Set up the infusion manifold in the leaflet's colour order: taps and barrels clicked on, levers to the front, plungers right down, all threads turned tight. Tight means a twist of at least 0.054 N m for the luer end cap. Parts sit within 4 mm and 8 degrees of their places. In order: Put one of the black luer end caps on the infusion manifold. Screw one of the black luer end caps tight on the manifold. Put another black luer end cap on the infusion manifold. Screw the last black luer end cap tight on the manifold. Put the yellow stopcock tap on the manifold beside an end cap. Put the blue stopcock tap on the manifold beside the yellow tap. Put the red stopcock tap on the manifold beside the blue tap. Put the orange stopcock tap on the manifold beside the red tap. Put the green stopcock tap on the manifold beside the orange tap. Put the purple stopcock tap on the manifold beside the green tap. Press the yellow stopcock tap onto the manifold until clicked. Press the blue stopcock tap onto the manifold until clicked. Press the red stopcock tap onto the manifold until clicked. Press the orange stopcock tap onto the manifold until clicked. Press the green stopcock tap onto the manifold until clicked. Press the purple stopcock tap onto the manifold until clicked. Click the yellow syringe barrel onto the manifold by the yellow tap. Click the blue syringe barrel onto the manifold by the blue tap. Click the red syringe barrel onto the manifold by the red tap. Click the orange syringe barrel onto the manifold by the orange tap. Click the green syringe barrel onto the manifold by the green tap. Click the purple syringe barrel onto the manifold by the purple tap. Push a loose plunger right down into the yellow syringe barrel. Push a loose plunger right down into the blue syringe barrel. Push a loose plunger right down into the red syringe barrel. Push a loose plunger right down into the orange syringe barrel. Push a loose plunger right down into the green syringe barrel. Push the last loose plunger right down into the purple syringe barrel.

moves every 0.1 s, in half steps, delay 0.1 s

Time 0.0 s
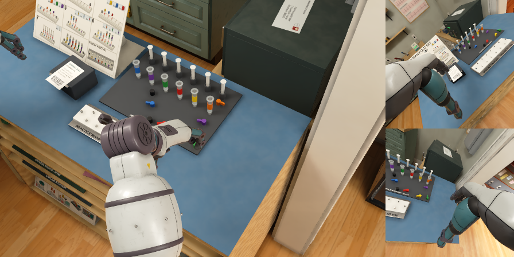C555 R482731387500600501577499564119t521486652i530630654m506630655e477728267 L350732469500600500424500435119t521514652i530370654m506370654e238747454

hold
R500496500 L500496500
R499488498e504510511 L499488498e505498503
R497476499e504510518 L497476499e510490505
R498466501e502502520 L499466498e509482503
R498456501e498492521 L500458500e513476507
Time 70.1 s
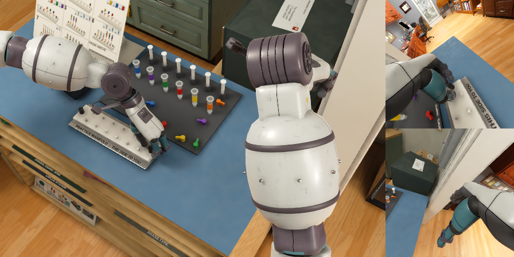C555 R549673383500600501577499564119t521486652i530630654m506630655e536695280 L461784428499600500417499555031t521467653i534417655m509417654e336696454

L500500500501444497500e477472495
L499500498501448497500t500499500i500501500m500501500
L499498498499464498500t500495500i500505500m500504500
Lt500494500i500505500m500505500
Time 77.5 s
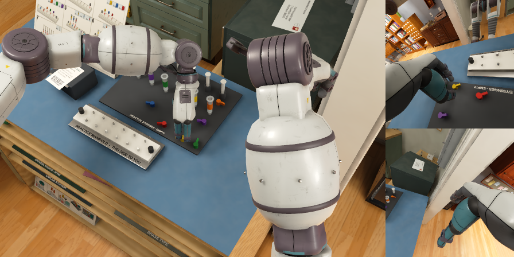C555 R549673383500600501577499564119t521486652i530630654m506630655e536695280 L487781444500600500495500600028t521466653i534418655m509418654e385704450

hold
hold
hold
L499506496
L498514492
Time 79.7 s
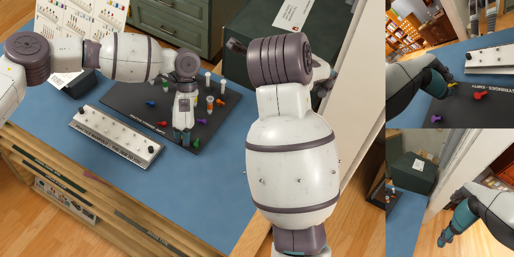C555 R549673383500600501577499564119t521486652i530630654m506630655e536695280 L486789442501600501496499600007t521457654i534431656m509428655e385707450

Lt501492497i499503498m499501498
Lt501489497i499504498m499501498
Lt501492498i499504499
hold
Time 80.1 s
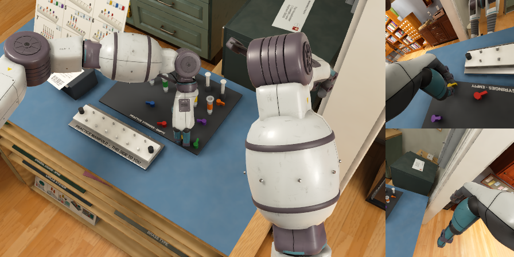C555 R549673383500600501577499564119t521486652i530630654m506630655e536695280 L486789443501600501496499600006t521455653i534431655m509428654e385707450

Li499505499
hold
Lm500503499
hold
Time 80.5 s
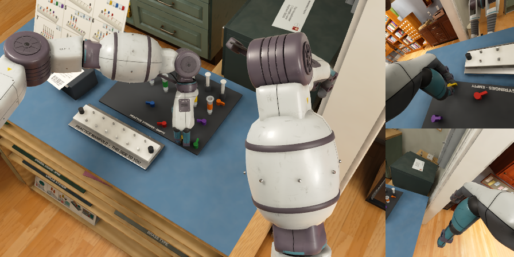C555 R549673383500600501577499564119t521486652i530630654m506630655e536695280 L486789442501600501496499600006t521455653i534431655m508428654e385707450

L500494500i499505498
L500482500t502493498
L488462502500496500500
L470444505500488500500
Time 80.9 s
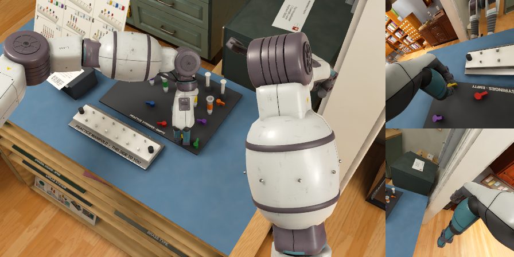C555 R549673383500600501577499564119t521486652i530630654m506630655e536695280 L486787443501600501496499600005t521456653i534431655m509428654e384707450

L443436512500478500500t502492498e421462521
L418440518498468501500i499506498m500503499e385462522
L397454520498462501500e361470519
L390468522498460501500i498506498e352480511
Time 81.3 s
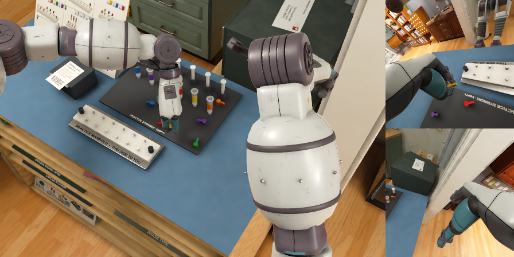C555 R549673383500600501577499564119t521486652i530630654m506630655e536695280 L473775445500600501479499598005t521455653i534431655m509428654e369700454

L390478522498458501500
L394482523498458501500
L394488523498460501500
L394492523499460498500e362500477
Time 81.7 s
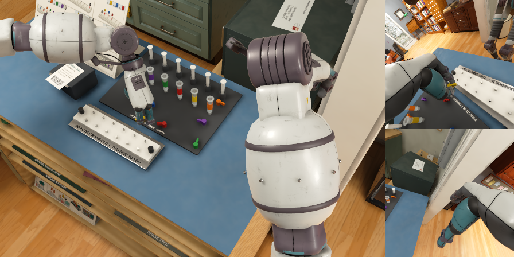C555 R549673383500600501577499564119t521486652i530630654m506630655e536695280 L451771449500600501452499587005t521455653i534431655m509428654e339697455

L392496522499460498500e359500467
L392500522498458501500
L392506522498458501500
L393510521498460501500
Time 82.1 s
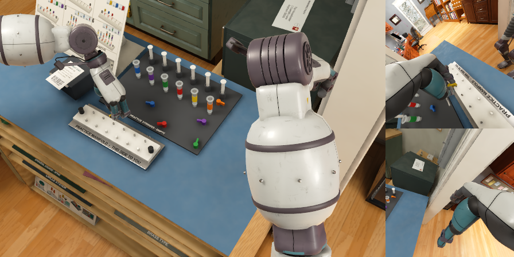C555 R549673383500600501577499564119t521486652i530630654m506630655e536695280 L430770454500600500429500570005t521455653i534431655m509428654e311698449

L397516520500462500500
L404520520500464500500
L421528517500470500500
L447530513500480500500
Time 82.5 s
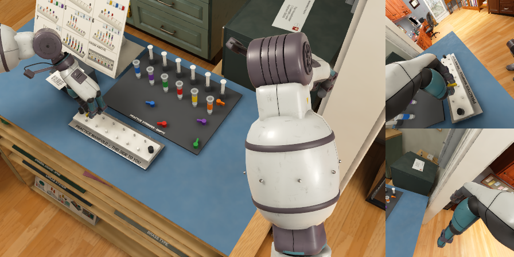C555 R549673383500600501577499564119t521486652i530630654m506630655e536695280 L409773458500600500413500549005t521455653i534431655m509428654e287701437

L473530507501490502500
L490524503
L500516500500498500500
L502510499
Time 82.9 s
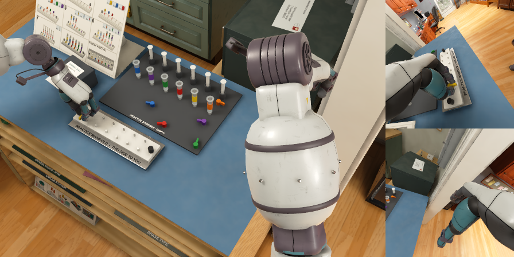C555 R549673383500600501577499564119t521486652i530630654m506630655e536695280 L404779459500600500409500542005t521455653i534431655m509428654e280703433

L500506500500500500500
hold
hold
hold
L500502500500498500500
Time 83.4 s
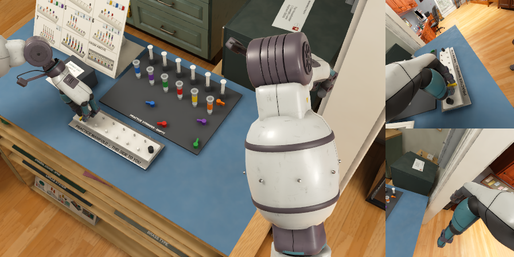C555 R549673383500600501577499564119t521486652i530630654m506630655e536695280 L404780459500600500409500542005t521455653i534431655m509428654e281703433

L498504501497496499500
L497504499497494499500
L498506501497494499500
L498510501497494499500
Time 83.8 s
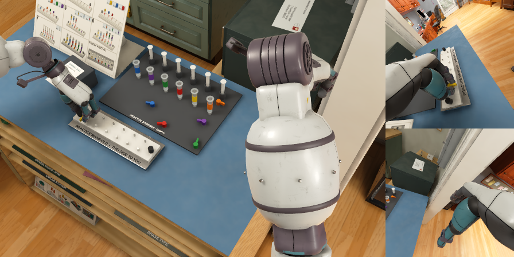C555 R549673383500600501577499564119t521486652i530630654m506630655e536695280 L404781459501600499408501539005t521455653i534431655m509428654e280703432

L498514501
L500516500
L500516500
L500510500
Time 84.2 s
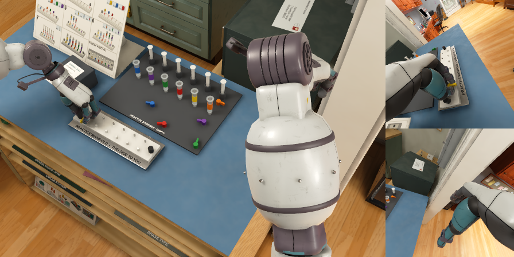C555 R549673383500600501577499564119t521486652i530630654m506630655e536695280 L404783459501600498407502537005t521455653i534431655m509428654e280703432

hold
hold
Lt501496499i499503499m500502499
Lt500499500i500501500m500501500
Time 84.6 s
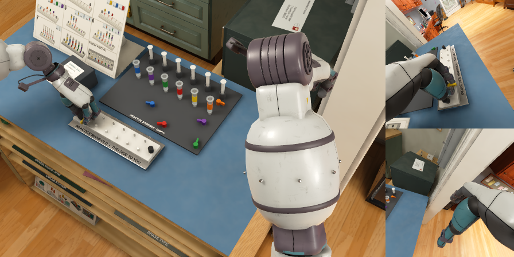C555 R549673383500600501577499564119t521486652i530630654m506630655e536695280 L404784459501600498407502537005t521455653i534431655m509429654e280703432

Lt500501500i500499500m500499500
hold
Lt500501500i500499500m500498500
Lt500501500i500498500m500498500
Lt500505500i500494500m500494500
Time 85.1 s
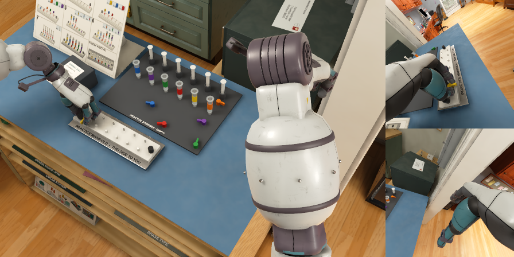C555 R549673383500600501577499564119t521486652i530630654m506630655e536695280 L404784459501600498407502537009t521457653i534429655m509427654e280703432

Lt501505500i500491499m500493500
Lm500496500
Lt501501500i500497500m500500501
hold
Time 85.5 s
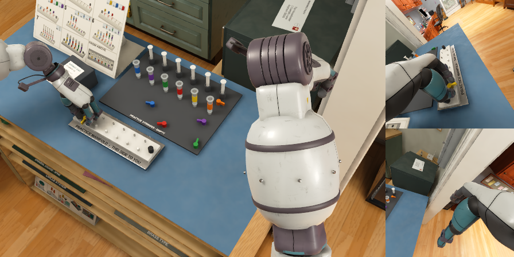C555 R549673383500600501577499564119t521486652i530630654m506630655e536695280 L404784459501600498407502537021t521462653i534421654m509421654e280703432

hold
L500494500i500501500
L500484500
L505470503t500504500i500497500m500496500
L516454505500498500500t500507500i500493500m500493500
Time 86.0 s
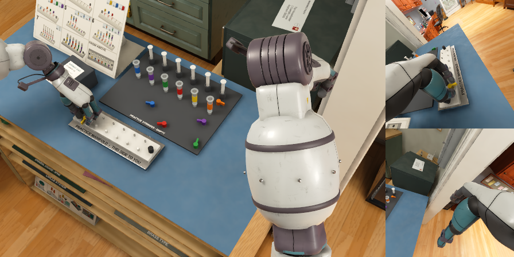C555 R549673383500600501577499564119t521486652i530630654m506630655e536695280 L404783459501600498407502537019t522462653i534422655m509422655e280703432

L538450515500496500500t500509500i500491500m500491500
L565456526500494500500
L587470535502494499500e570486547
L601482539501492497500e583482549
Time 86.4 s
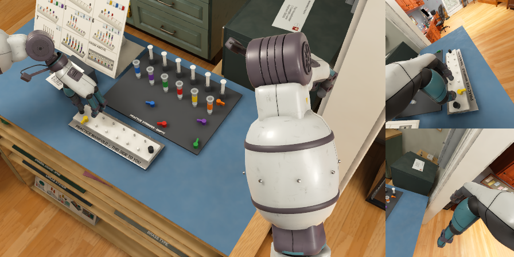C555 R549673383500600501577499564119t521486652i530630654m506630655e536695280 L410774462501600498406502535036t521470653i534414655m509414655e284702435

L604490543501492497500
L603498541502490499500
L601506541502490499500
L601512541501490497500e593492535
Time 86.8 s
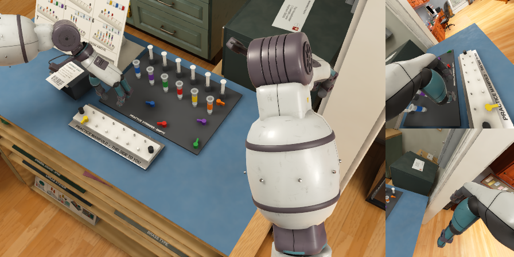C555 R549673383500600501577499564119t521486652i530630654m506630655e536695280 L431771470502600499405502530038t521471653i534413655m509413655e302699445

L594522539501492497500e594496531
L584528532501494497500e583498524
L560534523502494499500e562508516
L534536514e534512508
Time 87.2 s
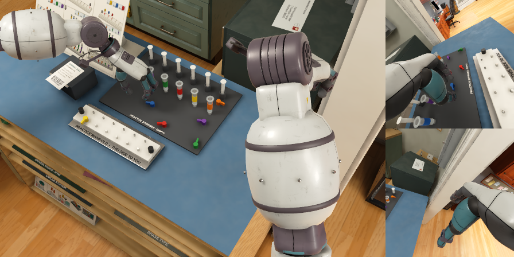C555 R549673383500600501577499564119t521486652i530630654m506630655e536695280 L450775478503600498403503525038t521471653i534413655m509413655e321698452

L513532508e516512503
L503522503501500497500e504506501
L500514500
L497512499
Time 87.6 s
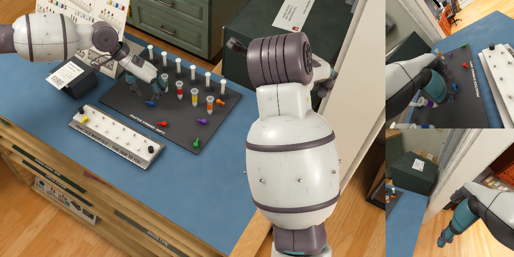C555 R549673383500600501577499564119t521486652i530630654m506630655e536695280 L455781480503600499403503523038t521471653i534413655m509413655e327700453

hold
hold
hold
L500500500
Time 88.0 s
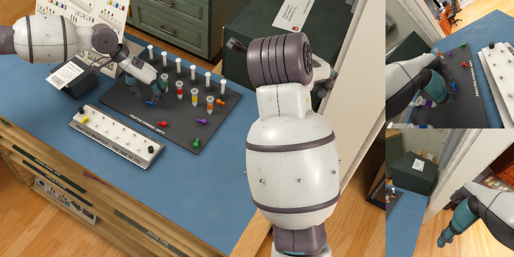C555 R549673383500600501577499564119t521486652i530630654m506630655e536695280 L455782480503600499403503523038t521471653i534413655m509413655e327700453

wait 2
L504506499
L505516496500498500500
L507526496
L507532496
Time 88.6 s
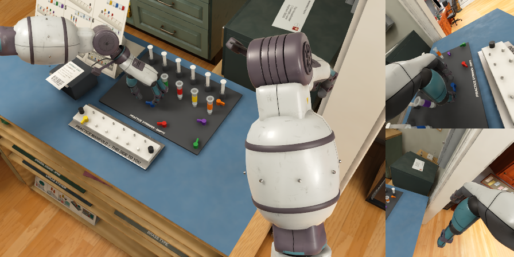C555 R549673383500600501577499564119t521486652i530630654m506630655e536695280 L455784479503600499403503522038t521471653i534413655m509413655e327701453

L505530496
L501524497
hold
L500502500
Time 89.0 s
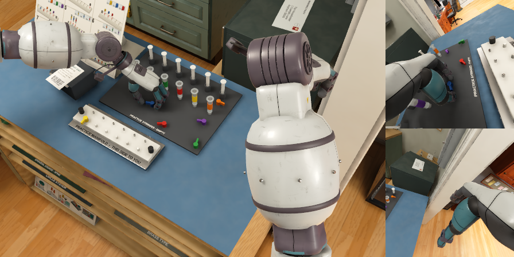C555 R549673383500600501577499564119t521486652i530630654m506630655e536695280 L456789479503600499403503522038t522471653i534413655m509413655e329703453

hold
Lt500496500i500504500m500504499
Lt500495500i500505500m500506499
Li500505500
Lt500495500i500506500m500504500
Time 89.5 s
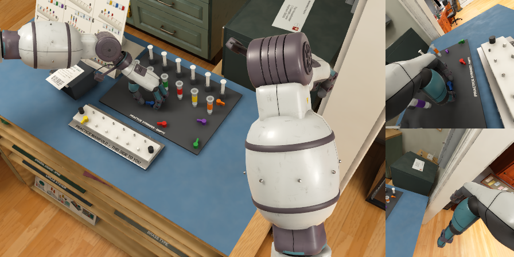C555 R549673383500600501577499564119t521486652i530630654m506630655e536695280 L456789479503600499403503522034t521470653i534416655m509416654e329703453

Lt500496500i500505500m500504501
Lt500496500i500506500m500504501
Lt500495500i500506500m500505500
Lt500499500i500503500m500501500
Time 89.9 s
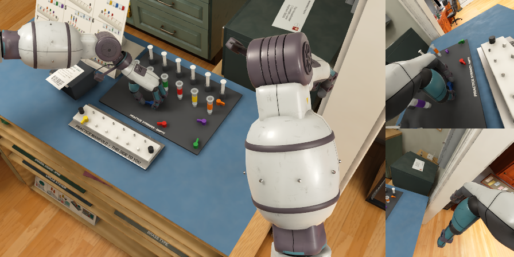C555 R549673383500600501577499564119t521486652i530630654m506630655e536695280 L456789479503600500403503522025t521467653i534422655m509421655e329703453

Lt500495499i499501499m500502499
Lt501491498i499502499m500503499
Lt501488497i499503498m500504498
Lt501489497i499504499
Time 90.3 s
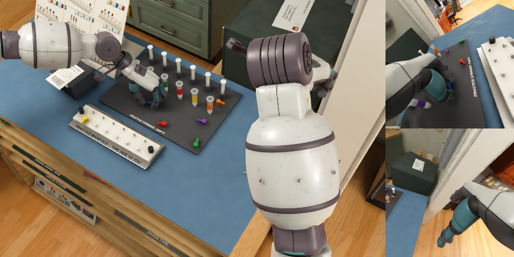C555 R549673383500600501577499564119t521486652i530630654m506630655e536695280 L456789479503600500403503522023t521466654i534423655m509422655e329703453

Li499505499m500505498
hold
Lm500506498
hold
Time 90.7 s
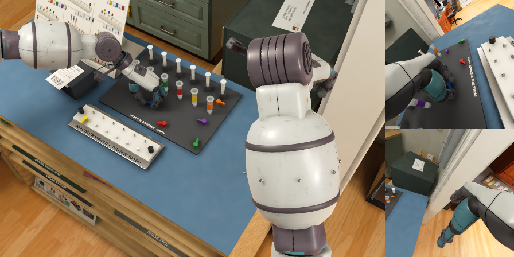C555 R549673383500600501577499564119t521486652i530630654m506630655e536695280 L456789479503600499403503522021t522465653i534423655m509423654e329703453

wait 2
L500496500
L500484500
L494466495500494500500
L482452489500484500500e464470493
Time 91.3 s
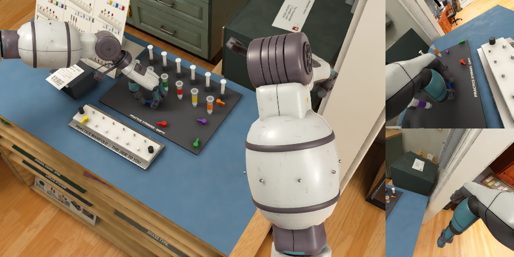C555 R549673383500600501577499564119t521486652i530630654m506630655e536695280 L456787479503600499403503522021t522465653i534423655m509423654e328703453

L469448481502476499500
L456456474500468500500
L450468468500462500500
L450478468500460500500
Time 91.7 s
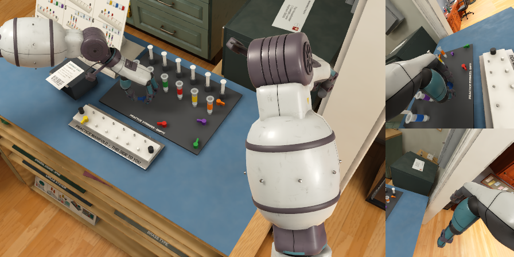C555 R549673383500600501577499564119t521486652i530630654m506630655e536695280 L450778474503600500400503503021t522465653i534423655m509423654e318697451

L450484468500460500500
L450488468498462501500
L450490468498460501500
L452492467500460500500
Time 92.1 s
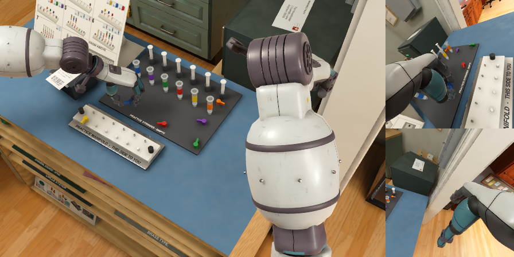C555 R549673383500600501577499564119t521486652i530630654m506630655e536695280 L439775468503600501403503476021t522465653i534423655m509423654e304697446

L452494467500460500500t499490498m500505498
L450498468500460500500
L450500470498460501500
L450502470500460500500
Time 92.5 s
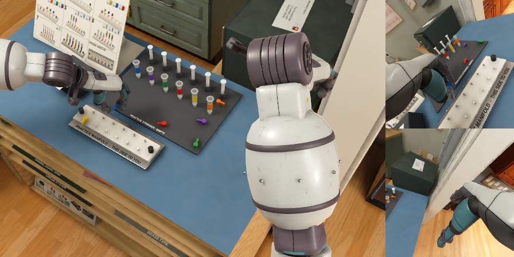C555 R549673383500600501577499564119t521486652i530630654m506630655e536695280 L429774461503600502414504450021t521465653i534424655m509423654e293699441

L452502467501462502500
L451506465501462502500
L452508469500462500500
L455512472500464500500
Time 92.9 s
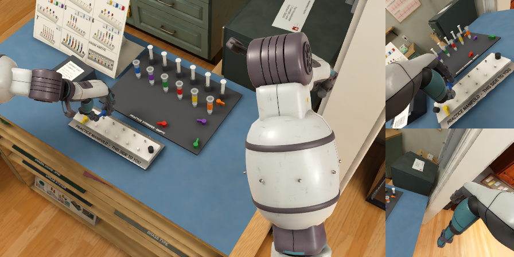C555 R549673383500600501577499564119t521486652i530630654m506630655e536695280 L419775455503600503431504428021t521465653i534424655m509423654e286701436

L464514478498472501500
L476518484499480503500
L487520492501488502500
L496520495
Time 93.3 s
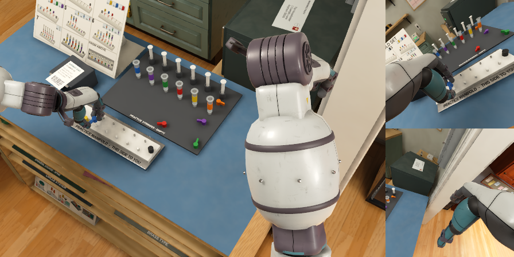C555 R549673383500600501577499564119t521486652i530630654m506630655e536695280 L413777451503600503445504417021t521465653i534424655m509423654e282702434

L499516498
L500510500t502490498
L500506500
hold
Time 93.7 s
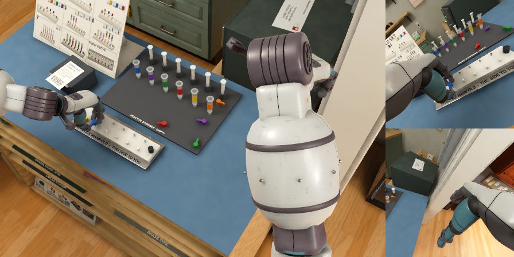C555 R549673383500600501577499564119t521486652i530630654m506630655e536695280 L412780451502600503446504416021t521465653i534424655m509423654e283703435

hold
hold
L500500500499498498500
L501502502
L501504502499498496500
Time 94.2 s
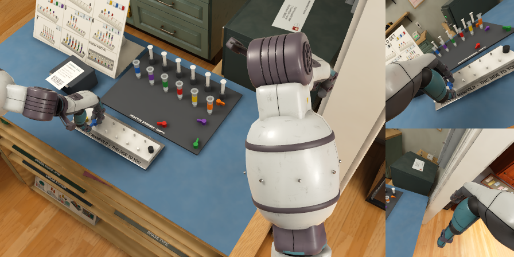C555 R549673383500600501577499564119t521486652i530630654m506630655e536695280 L412780451502600503446504416021t522465653i534424655m509423654e283703435

L501506502499498496500
L500510500499498496500
L499514498
L499516498
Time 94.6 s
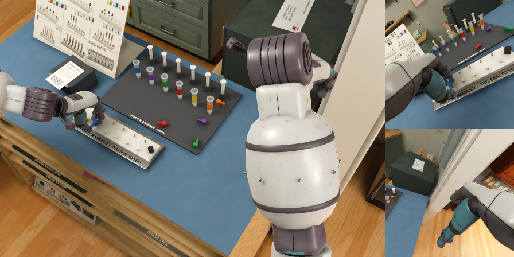C555 R549673383500600501577499564119t521486652i530630654m506630655e536695280 L412782451505600503447505415021t522465653i534423655m509423654e283703434

L500514500
hold
hold
hold
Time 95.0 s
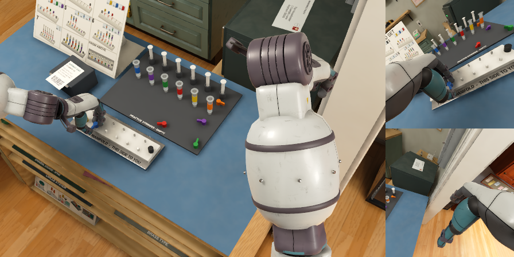C555 R549673383500600501577499564119t521486652i530630654m506630655e536695280 L412784451505600503448505415021t522465653i534424655m509423654e283703435

hold
Lt500495499i500503499m500502499
Lt500499500i500501500m500501500
Lt500501500i500499500m500499500
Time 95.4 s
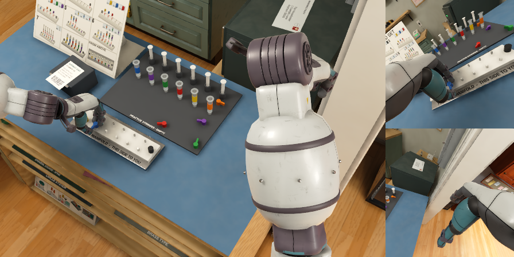C555 R549673383500600501577499564119t521486652i530630654m506630655e536695280 L412784451505600503448505415022t522465653i534423655m509423654e283703435

hold
Lt500501500i500499500m500499500
Lt500501500i500498500m500498500
Lt500505500i499494500m500494500
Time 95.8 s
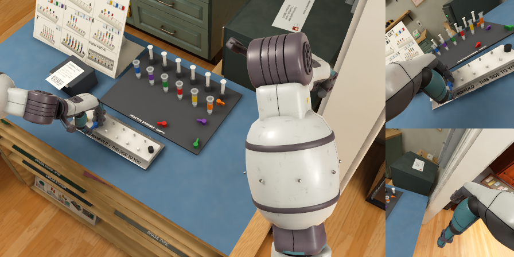C555 R549673383500600501577499564119t521486652i530630654m506630655e536695280 L412784451505600503448505415025t522467653i534422655m509422654e283703435

Lt500506500i499489500m500491500
Lt500504500i500492500
Lt500501500i500497500m500497500
Lt500499500
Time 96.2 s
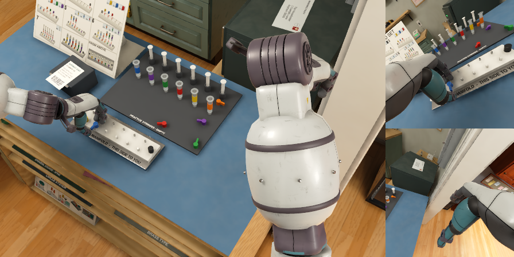C555 R549673383500600501577499564119t521486652i530630654m506630655e536695280 L412784451505600503448505415039t521472653i533412655m509413654e283703435

hold
Lt500499500
hold
L500494500
L500482500
L507468502500502500500t500501500i500499500m500499500
L518454503500510500500
